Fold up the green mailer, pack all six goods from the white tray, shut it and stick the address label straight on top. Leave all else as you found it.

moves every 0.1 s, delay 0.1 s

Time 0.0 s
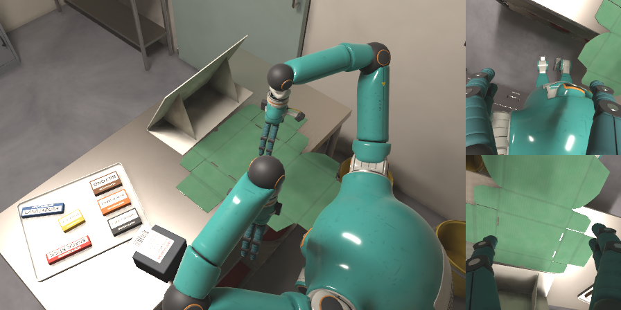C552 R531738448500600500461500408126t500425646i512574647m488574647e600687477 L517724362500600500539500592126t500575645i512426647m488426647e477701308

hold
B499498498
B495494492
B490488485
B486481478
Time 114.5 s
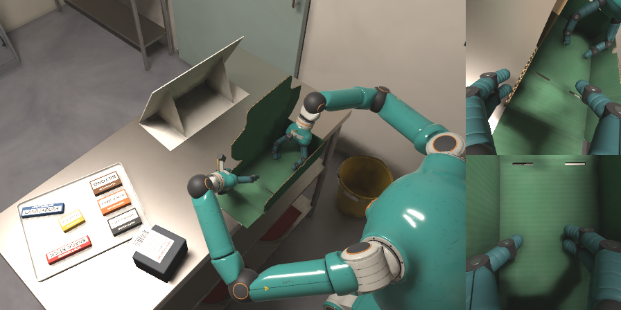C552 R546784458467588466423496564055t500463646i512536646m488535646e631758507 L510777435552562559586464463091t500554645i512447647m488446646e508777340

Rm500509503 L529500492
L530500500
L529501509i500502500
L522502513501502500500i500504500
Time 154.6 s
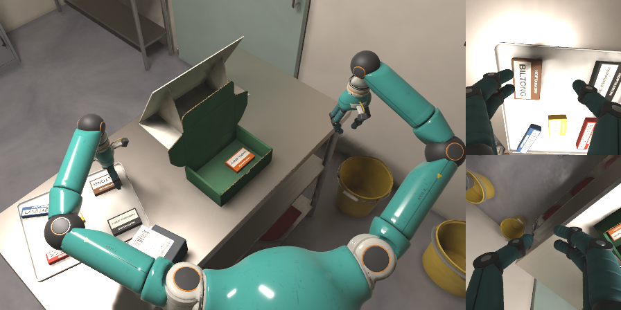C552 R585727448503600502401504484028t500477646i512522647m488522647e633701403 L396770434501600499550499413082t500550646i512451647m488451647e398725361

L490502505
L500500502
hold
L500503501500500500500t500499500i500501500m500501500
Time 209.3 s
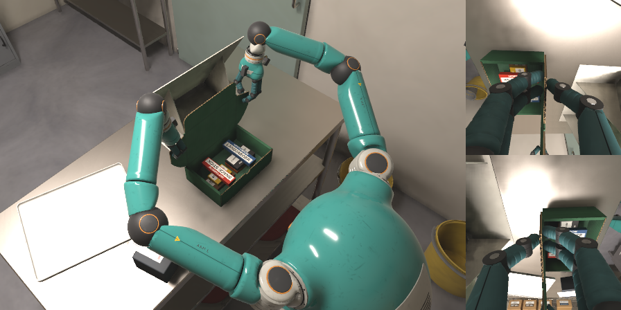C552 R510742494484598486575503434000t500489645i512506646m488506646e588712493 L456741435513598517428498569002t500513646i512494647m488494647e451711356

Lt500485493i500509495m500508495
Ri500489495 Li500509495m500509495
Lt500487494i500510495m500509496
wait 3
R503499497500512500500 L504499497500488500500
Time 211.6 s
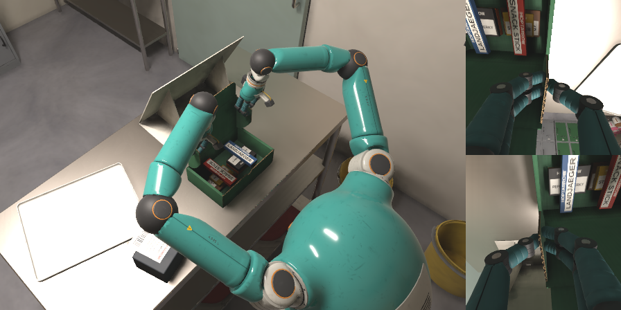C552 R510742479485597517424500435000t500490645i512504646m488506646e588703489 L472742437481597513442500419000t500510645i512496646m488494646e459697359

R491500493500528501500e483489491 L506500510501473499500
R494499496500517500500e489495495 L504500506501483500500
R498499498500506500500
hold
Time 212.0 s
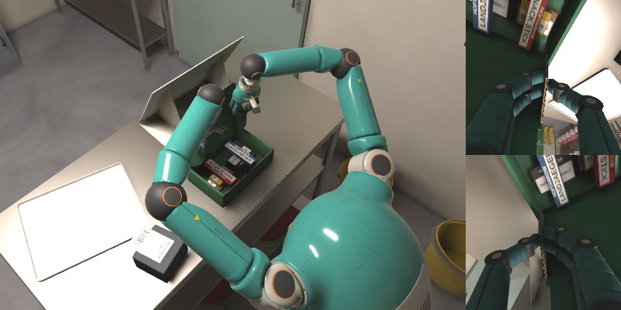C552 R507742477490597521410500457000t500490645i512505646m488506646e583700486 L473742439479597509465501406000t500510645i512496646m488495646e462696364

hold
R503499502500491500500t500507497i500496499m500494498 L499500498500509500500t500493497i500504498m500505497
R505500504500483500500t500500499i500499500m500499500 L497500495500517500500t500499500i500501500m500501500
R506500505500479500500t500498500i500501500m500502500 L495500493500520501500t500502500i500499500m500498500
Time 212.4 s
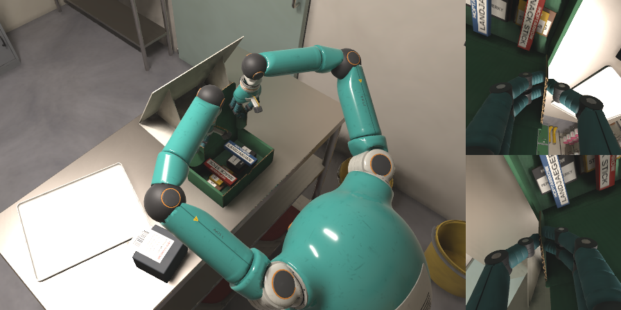C552 R509742477487597519416499446000t500490645i512505646m488507646e586701488 L473742438480597511454501411000t500511645i512495646m488494646e461697362

R506500505500479500500t500498500i500503500m500503500 L495500493499521501500t500503500i500497500m500497500e492503487
R506500505500479500500t500497500i500504500m500504500 L495501494499521500500t500503500i500496500m500496500e493502487
R507496505501478499500t500493500i500511500m500509500 L496497493500522500500t500508500i500488500m500490500
R512478507501474499500t500491499i500511500m500509500 L494477488500526501500t500509500i500489501m500490501
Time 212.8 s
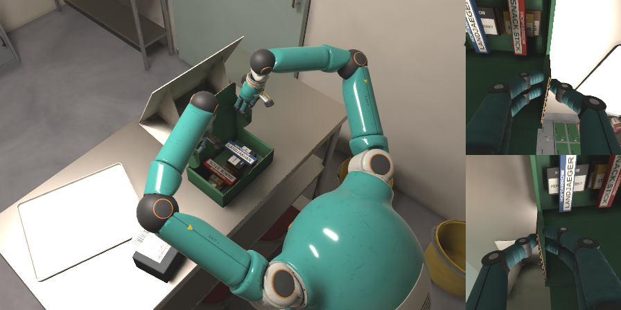C552 R511741480482597515438500422009t500484646i512509646m488511646e592704490 L471741435484597517428500431009t500516645i512491646m488490646e457698356

R516459508498473500500t500491499m500508500e515493498 L493458483500527499500t500509500i500490501
R517457513488489501500t500495500i500505501e512492497 L489457482502512489500t500505500
R514466517477508501500t500501500 L484466485503493477500t500499500m500498500
R508474520471517501500i500502500 L480473490503482471500t500496500
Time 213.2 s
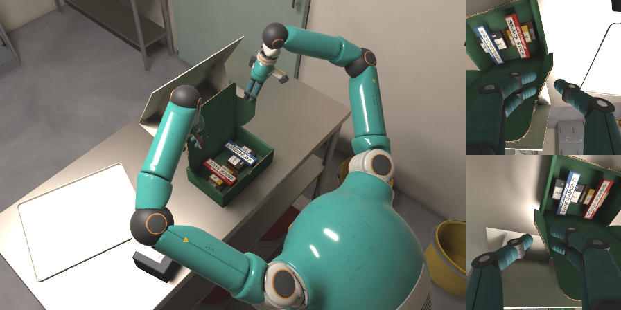C552 R518725484479598495451485414024t500477645i512518647m488518646e597702489 L467725428503598522418515444025t500524645i512482647m488482647e455698348

R504476518471520501500t500499500i500505500m500505500 L482476494503479470500t500501500i500495500m500495500
R501480512475524497500 L488481498500476474500t500502500
R498485506479527493500 L493485501496473478500e501498502
R494488503481528492500 L496487505493472480500e503496505
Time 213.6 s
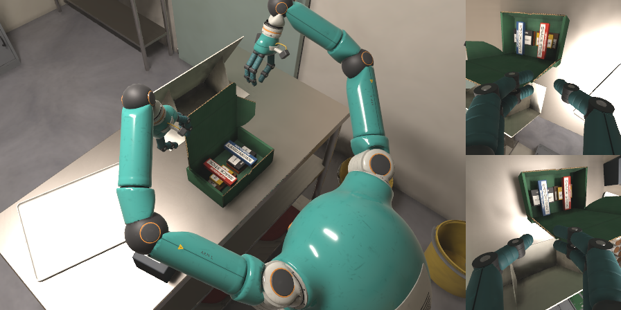C552 R518716489475591466425459448029t500476645i512522647m488523646e593702489 L462716427532590529455541421029t500524645i512477647m488478647e453699346

R492489502481529491500 L497488508493472480500e502498507
R490488501481529491500 L499489510493472480500e502499505
R489489500481528491500 L499489510493472480500e501499503
R490488500481529492500 L499487510493471480500e501499500
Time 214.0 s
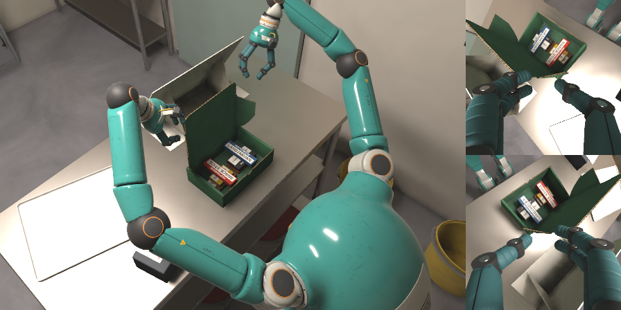C552 R514710489469582453407463496030t500476645i512523647m488523646e589701488 L461710432544582535505537407030t500524645i512477647m488477647e454699348

R490489500481529491500 L499488510493471480500e500499498
R490488500481529491500 L499489510493472480500e499500495
R489487499481529492500 L499488510494472479500e497501493
R490488500481529492500 L499489510493471479500e496504493
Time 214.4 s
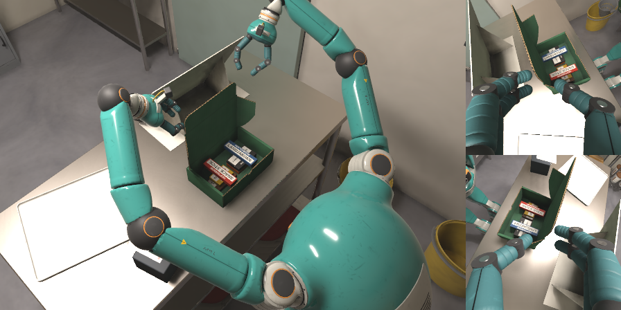C552 R509705489457573447413481545030t500476645i512523647m488523646e590701488 L461705436550573548552519417030t500524645i512477647m488477647e454699347

R491490499481527492500 L500489509493473481500e495506494
R495494500488516495500 L500492506496484488500
L500497502499494496500
R499500500
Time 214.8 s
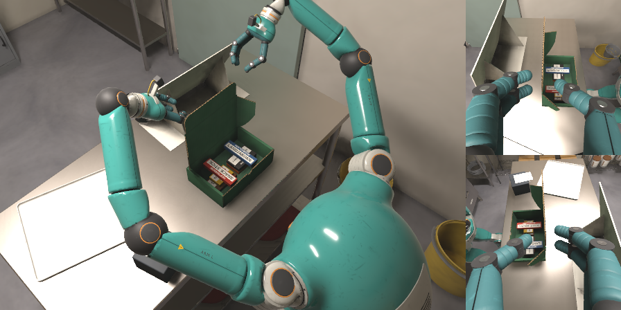C552 R507702489449567446426498567030t500476645i512523647m488523646e592701488 L461702439549567556574502433030t500524645i512477647m488477647e453700345

R500500499500500500500
R500500500
R498503498 L503503502
R489516485 L514517513
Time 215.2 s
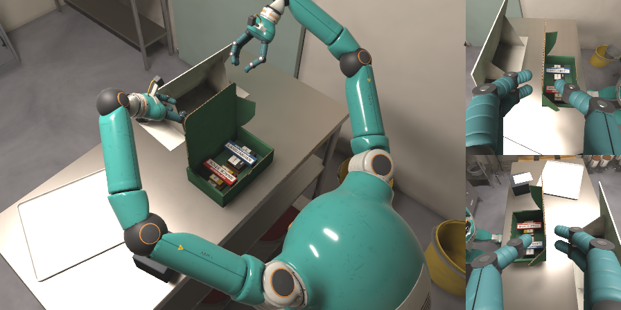C552 R506702488449567446426498567030t500476645i512523647m488523646e592701488 L462702439549567556574502433030t500524645i512477647m488477647e453700345

R480530473500501500500 L525531524500501500500
R478533472 L527533526
R480529476 L523528523
R480527478 L520526522e500507510
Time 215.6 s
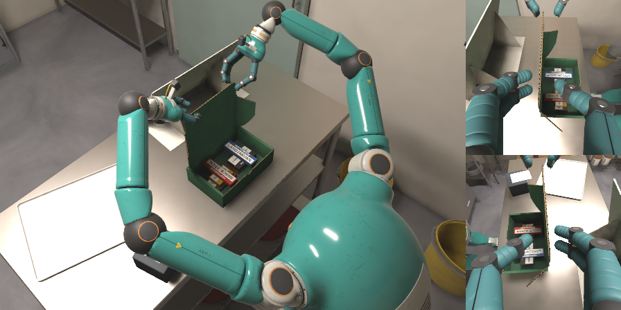C552 R498715477449567446427498568030t500476645i512523647m488523646e594705491 L472715450549567555573502432030t500524645i512477647m488477647e451705349

R481525480 L518525520e501505511
R488515488 L511515512e501502506
R496505496 L504505504
L500500500
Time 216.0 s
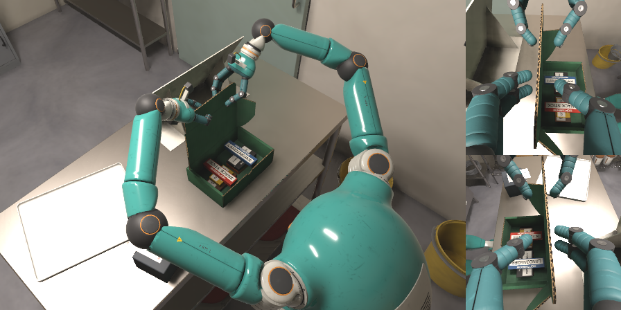C552 R492722472449567446427498568030t500476645i512523647m488523646e592707491 L477722455549567555573502432030t500524645i512477647m488477647e452706352

hold
hold
hold
R500500500507491507500t500504500i500495500m500496500 L500500500507508507500t500495500i500505500m500505500
R499500500514483514500 L500500500513517515500
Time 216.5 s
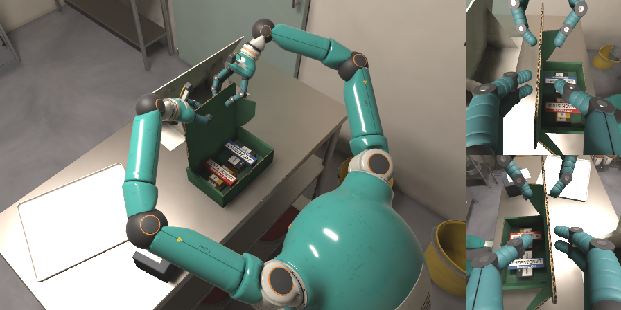C552 R492722472448567446426496567030t500476645i512523647m488523646e592707491 L477722455549567556572504431030t500524645i512477647m488477647e451707352

R499500501517480517500t500504500m500496500e500502501 L499500501515520518500t500498500i500502500m500502500
R500500501518480517500m500499500 L499499501516520519500t500494498i500506498m500506498
R500500500518481517500t500506498i500495498m500495499 L500500500516519519500t500498499i500503499m500502499
R501500499518482518500t500511496i500491497m500492497 L501500499516517520500t500494498i500505498m500505498
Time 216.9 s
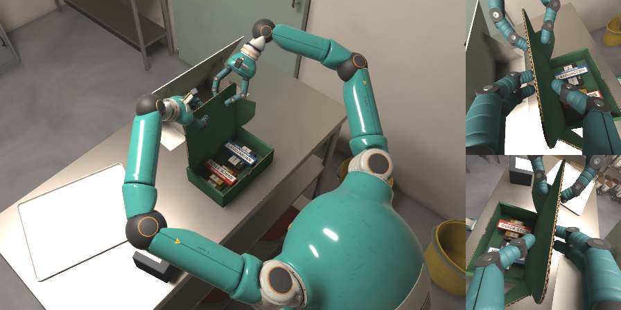C552 R492722472447567448415462537022t500480645i512518647m488520646e592709492 L477722455548567557544538419019t500518645i512482646m488483646e450710352

R502501498519485518500m500492498 L502501498517515521500t500493498i500506499m500506499e496502489
R504502497521487519500t500496502i500503501m500502501 L504501497517513522500t500502501i500498501m500498501
R505502495522490520500t500494503 L505502496518510523500t500504502
R505504495522492521500t500493503i500502501e529504501 L505504495519507524500t500504502i500498501
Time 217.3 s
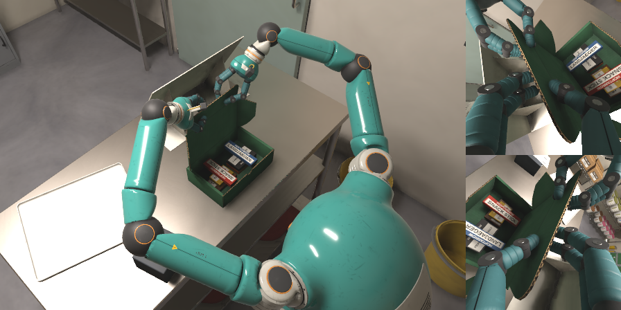C552 R493722471439566456426433504015t500484644i512518646m488515645e600711493 L478722455540566564510567426016t500517645i512483646m488485646e448711346

R506506494522495521500e534504499 L506507494520504524500
R507508493521498522500t500497501i500500501m500502501e537506498 L506509494520501523500t500502501i500499501m500498501e497499470
R508511493519501522500t500498500i500499500m500501500 L506512493520499521500m500499500e498499470
R509513494517502521500t500497500m500502500 L506514493520498519500t500502500i500501499m500498500
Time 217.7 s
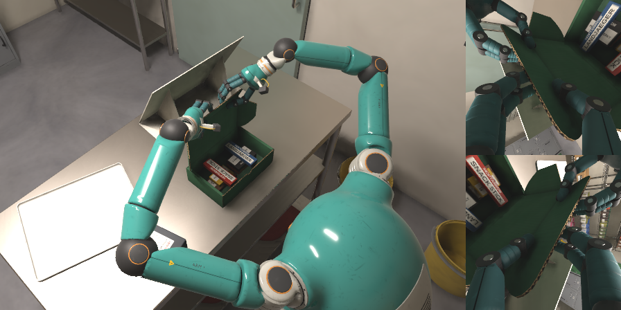C552 R495724469420554472452416476025t500478646i512522648m488518647e616713492 L480724452521554581480584449024t500521646i512478648m488482647e447710333

R508514495515502519500t500495499i500500499m500504500 L504515493518498517500t500505500i500499499m500496500
R505514498513502516500t500497499m500504500 L502514495515499515500t500505499i500501498m500496500e495515488
R504514499512501515500t500499499i500496498 L500514497514499513500t500505499i500504498e491528494
R502512500511501514500i500493498 L500513498513499512500i500506498e491532499
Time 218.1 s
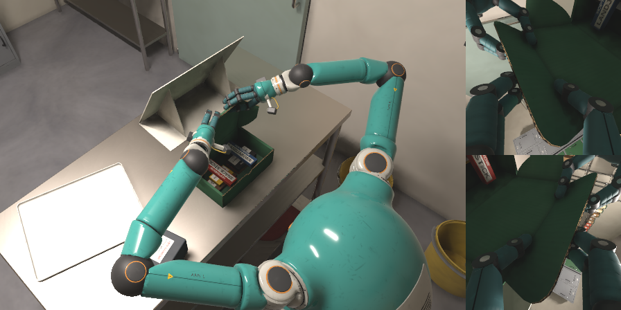C552 R498728468407534485475413458032t500476645i512529648m488522647e627716490 L482728449508534594460587472033t500525646i512471648m488478647e444717327

R501512501510501511500t500499501i500491498 L499512499511499511500t500499500i500504499m500501500e492531500
R500511502510500509500t500501500i500494498m500498500 L499510500509500510500t500494499i500506498m500504499e493531502
R499511503509500509500t500504499i500492498m500495499e501508501 L497510501509500509500t500489498i500510498m500508498e495532502
R498511503509500510500t500507498i500490497m500494498e501518505 L497510501509499509500t500486496i500514497m500510497
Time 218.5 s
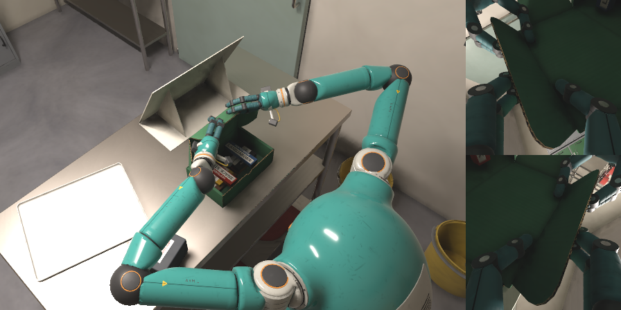C552 R499731467403519489490417444032t500477645i512531647m488522647e629720490 L482731449504519598445583486030t500523645i512471647m488480646e442730327

R498511503509500510500 L497510501509499510500t500503501i500506500m500496501
R498514504510501511500t500503499i500490498m500497499 L496512502509499510500i500505500
R497513505510501512500t500494502i500493500m500505502 L495512503510499510500i500504500
R497512505510501511500i500492500m500506502 L496512503510499510500i500505499
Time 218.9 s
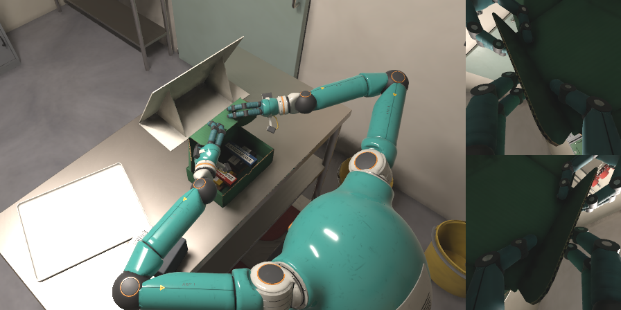C552 R499735467401506490502426433023t500483643i512529647m488517645e629731493 L481734449502506600433574497026t500520644i512475647m488479646e441741328

R498509505507501508500i500491499 L496510503507499508500t500505501
Rt500495501i500490498 Lt500505502i500504499
Rt500495501i500490498 Lt500505502i500504499
Rt500495501i500489498 L498502501500500499500
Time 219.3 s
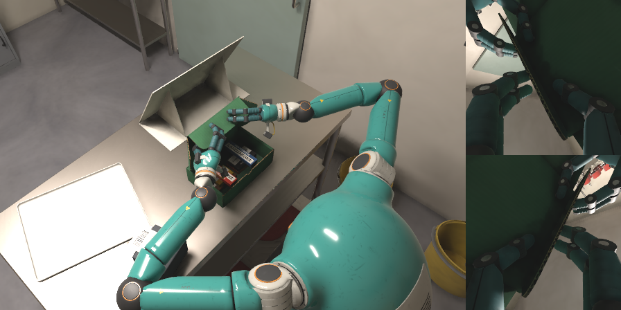C552 R498737468401497490509432427029t500478645i512527648m488522647e629737494 L481737449501497600426568503028t500523645i512477647m488477647e441747328

Rt500496501 Lt500504501
Rt500496501i500490497 Lt500504501
Li500503499
Ri500491497
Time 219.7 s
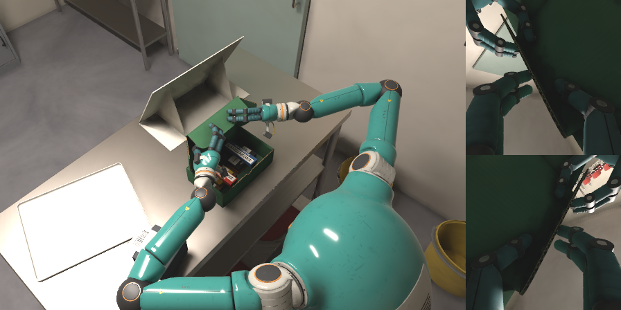C552 R498737468401497491509432427031t500475645i512524647m488523647e629737494 L481737449501497600427568503030t500524646i512478647m488477647e441747328

R499502503496500498500t500498501i500491497 L499500501499500497500t500503500
R500498501485501494500t500499501 L501496500495499485500i500502499
R501493500474502489500 L503492499491499474500t500502500
R502491499470502487500t500502500 L505489498489499470500t500499500
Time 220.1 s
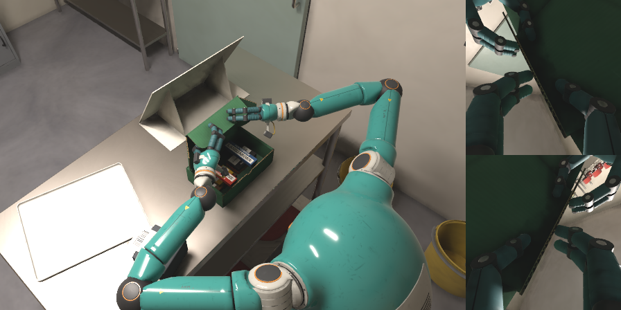C552 R498736468400501491505422437032t500473646i512522646m488523647e629731493 L481736449500502600438578499032t500527646i512479646m488477647e441744329

R502491498470502487500t500503499 L504490499489499470500t500497500i500499501
R501491499469503487500i500495498 L503490500490498469500i500498501e500481503
R500490500469504487500 L502489501490496468500
R499489499468504488500i500497499 L501488501490495467500
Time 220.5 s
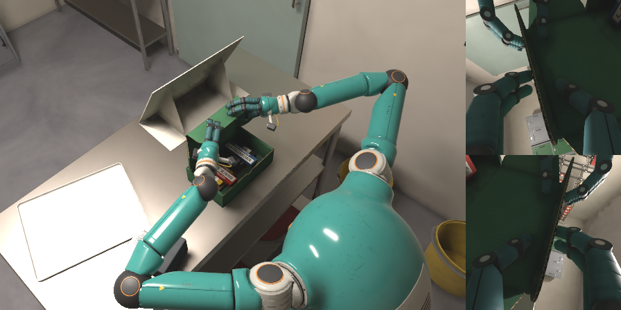C552 R499732467402517490486403478028t500476646i512519645m488523647e629722491 L482732449502517599480597484030t500524646i512478647m488477647e441737331

R499489499468505488500i500499500 L501487501491495468500i500499500
R505488500471505489500i500501500 L500486496492496471500
R513486501475504491500i500504501 L500486487492497475500
R530483504484502494500i500505502 L498483469495498484500
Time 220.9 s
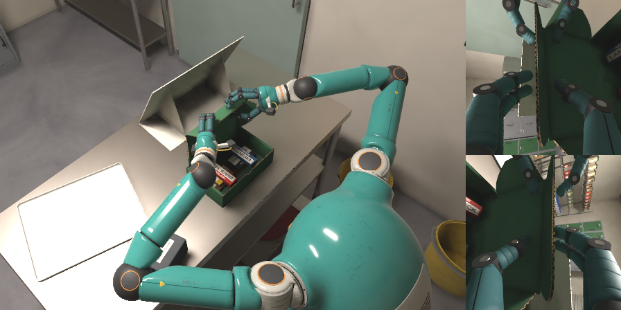C552 R500727467405528487469408522027t500476646i512518645m488523647e629719490 L483727448506528596525592471030t500524646i512477647m488477647e441733331

R545482508493501495500t500497500i500507502m500503500 L495482454497499493500t500503500i500497500m500497500
R541490516495498493500t500490500i500512501m500510500 L486491458494502495500t500510500i500490500m500490500e508489451
R527500524493494489500t500491500 L477501472489506493500m500491500e505503470
R516509533491491485500 L466509482485508491500e501514487
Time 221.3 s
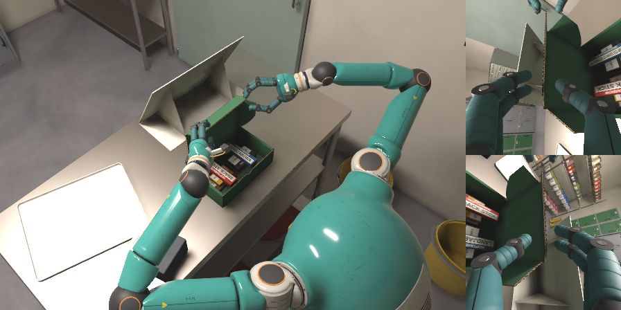C552 R517722472408536483460415534040t500471646i512527647m488528647e643716482 L479722431510536593538585463040t500529646i512472647m488472647e444729313

R508517541488488480500 L457517489481511488500e496519504
R503523547486486477500e456507526 L452523494478514485500e495517520
R501525545486486477500i500501500 L455524497479514485500
R500523542488488479500 L459523497480513486500
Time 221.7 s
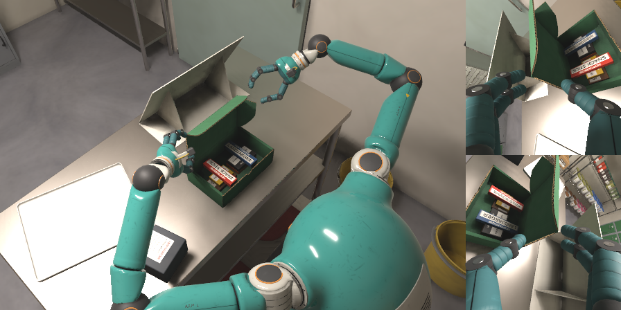C552 R520729489427555459432437537048t500467646i512532647m488532647e628719490 L461729426534556576543563435049t500534646i512467647m488468647e442736319

R500520533491491483500 L469519497484510489500
R499511516496496491500 L485509499
R500503503499499496500
R501500499 L500500499
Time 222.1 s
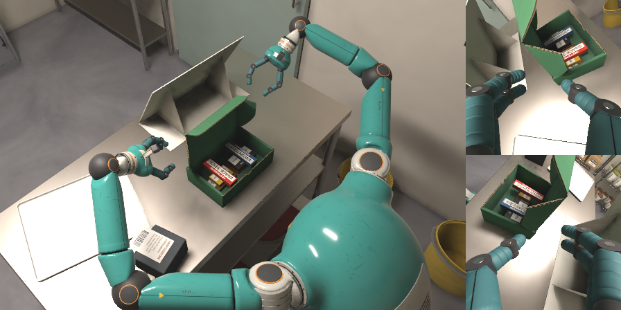C552 R521735500444562446417455535049t500467646i512532647m488533647e615721495 L451735425550562560541545420049t500534646i512467647m488468647e441737327

hold
R494502497501500501500t500501500i500499500m500499500 L503502505500500501500t500498500i500501500m500501500
R486504489503498502500t500506499i500495499m500495499 L511503514501501502500t500493498i500505499m500505499
R481505482504497502500 L518504520501502503500
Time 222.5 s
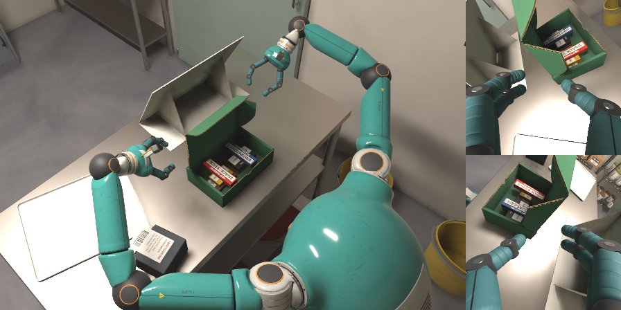C552 R519736499444563446417455534048t500467646i512532647m488532647e614721495 L452736426549563561540545421048t500533646i512468647m488468647e441737329

R480504480503498502500t500502499i500498499m500498499 L520504521501502503500t500498499i500502499m500502499
R483503481500500500500t500496500i500503500m500503500 L519503518501500501500t500504500i500497500m500497500
R488502482496502498500t500494501i500505501m500505501 L517502514499497497500t500506501i500495501m500495501
R491501483495505498500t500497501i500502501m500502501 L517501510498495494500t500503501i500498501m500497501
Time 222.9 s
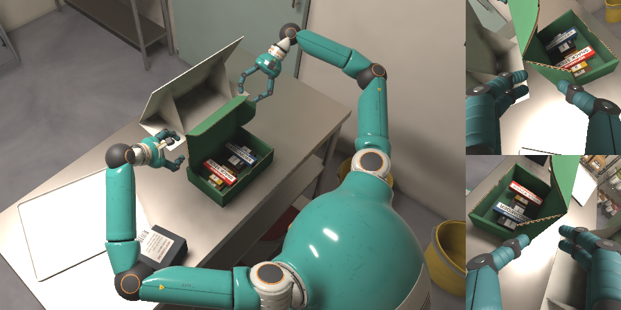C552 R512737490444563446417454531044t500469645i512530646m488530646e611722496 L461737434548563561539547421043t500531645i512470646m488470646e441738335

R492501484495507501500 L516500510501494495500
R491500484496508504500e513497497 L515500510504493496500
R491500483497508505500t500501500 L515501511505492497500
R495502484499506507500t500503500i500498500m500498500 L514502506507493500500t500498500i500502500m500502500e500501487
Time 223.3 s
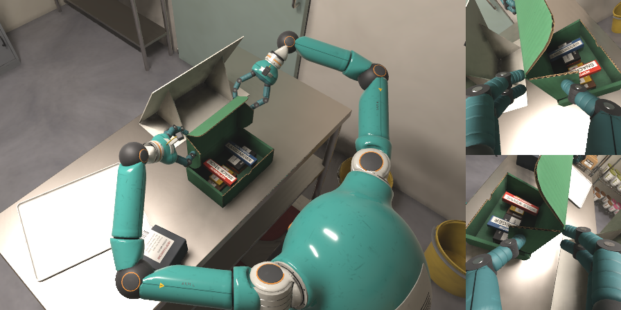C552 R508738483438559448422454543049t500466646i512532647m488532647e615721495 L467737439547559566549545426048t500533645i512468647m488468647e441740334

R504506486504502511500t500506499i500496499m500496499 L514505497511498505500t500494499i500505499m500505499
R512508487508499513500t500509498i500493499m500493499 L515508489513501509500t500499500i500501500m500501500
R514510487510498514500t500506499i500495499m500496499 L515510487513502511500
R514509487510497514500i500494499 L514509487513502511500
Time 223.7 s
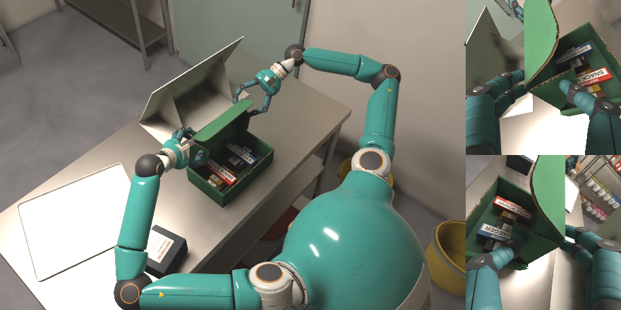C552 R510740477428551454431439541041t500471645i512531647m488527646e627721491 L473740437540551577547561436044t500531645i512469647m488471647e441742324

R514509487510497514500t500502500i500495499 L513510487514503511500
R514509487510497514500t500501500 L513510488514503511500
R514509487510497514500t500499500i500496499m500501500 L514509488513502512500
R512508490508498512500i500496500m500501501 L512507490510502509500
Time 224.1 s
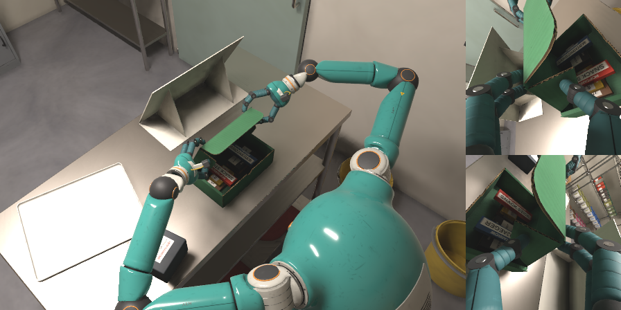C552 R516744472419541457445421527040t500472645i512531647m488526646e638719486 L479744432535540585532580449046t500532645i512468647m488470647e443746312

R506504495504499506500i500497500 L506503494505501504500
Rm500501501 Li500502500
R499500500 L500500501i500502499
hold
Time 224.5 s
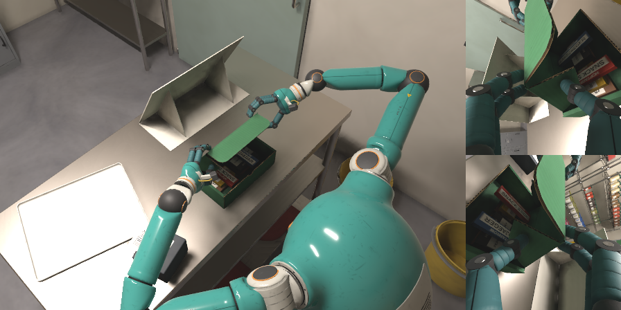C552 R518745470417537459451416523041t500471645i512531647m488527647e641718484 L481745429533537587527585454047t500533645i512468647m488469647e443746310

R501502499502499501500t500499501i500497500m500501500 L501502500501501502500m500499500
R503505498505497503500i500499500m500502500 L503505497503503504500
R504507497506496504500t500497501i500500499m500503500e504503498 L504507495504504506500
R505507496506496504500m500503500e504505499 L504507495503504507500e502501494
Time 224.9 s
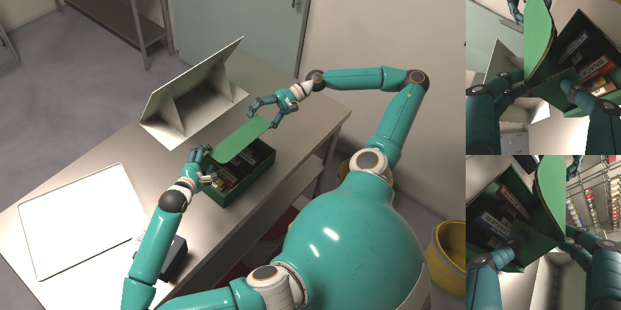C552 R519746470417536458453413517043t500470646i512532647m488529647e642719483 L482746429535536587522587455047t500533645i512468646m488469647e444748308

R506508496508495505500e505506498 L504508495504505509500e503500493
R508511495511493506500t500498500i500499500e506505499 L505510493505507511500
R510513494512492506500t500502499i500499500m500498499e507507499 L506513491504508512500i500501500m500501500
R509510495512492500500i500499500 L505510492499507513500t500495499i500504499m500504499
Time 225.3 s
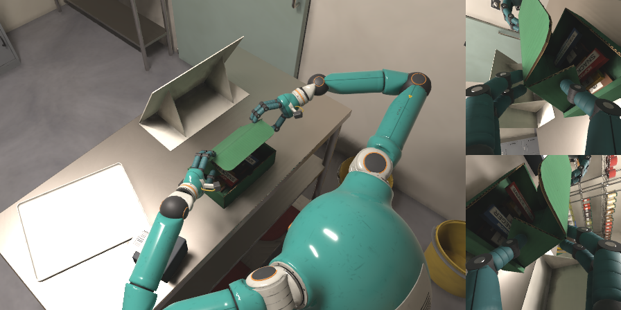C552 R522750468418536456460409501047t500468646i512533647m488531647e644721482 L484750426537536586505591460047t500533646i512468646m488469647e445748305

R508508497512493492500t500506499i500496499m500496499 L503508493492506512500t500490498i500507499m500507498
R508507499513495488500t500509498i500493499m500494499 L502506493488505512500t500488497i500509498m500508498
R507506499513496488500t500509498i500492499m500494499 L502506493487505512500t500492498i500508499
R507507499514495490500t500503499i500495499m500498500 L502507492488505513500t500499500i500504500m500501501
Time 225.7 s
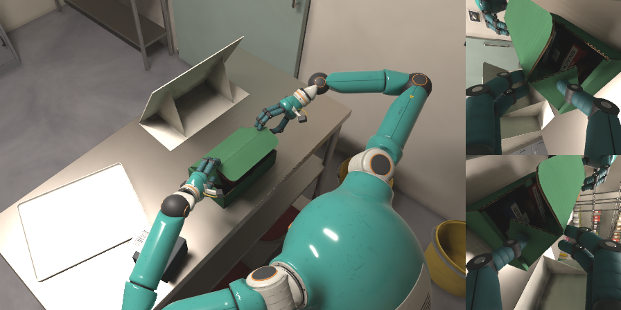C552 R526754466427552456451415480038t500474644i512532646m488526646e643720483 L485754422536552577485585450033t500524644i512471646m488475645e443744309

R508510499515494492500t500495501i500499500m500505501 L502510492490506514500t500507502i500498501m500494502
R508513498516493496500t500490502i500502500m500508501 L503513493494507515500t500511503i500495501m500491502
R506512499514494498500m500507501 L502512494497506514500t500509502m500493501
R501499502505499497500 L498500499497501505500i500497500m500496500
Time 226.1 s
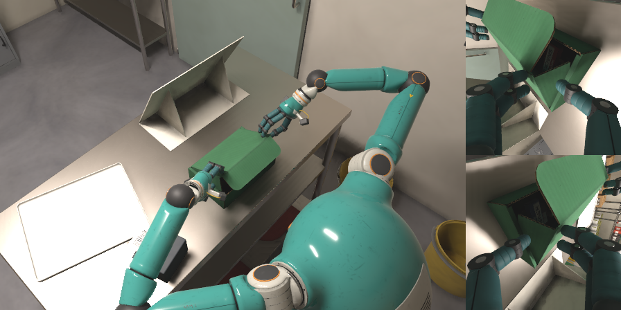C552 R529759466436568464447427458044t500470645i512533646m488529646e642719483 L486759419530568567463573443043t500530645i512469647m488471647e443741313

R497487505496504494500i500498500 L495487503495496496500t500502500
R496482508492506492500 L492481504493494491500
R497482508491507492500 L492482502493493490500i500501500
R499486507490508493500i500498500 L493487500493492489500
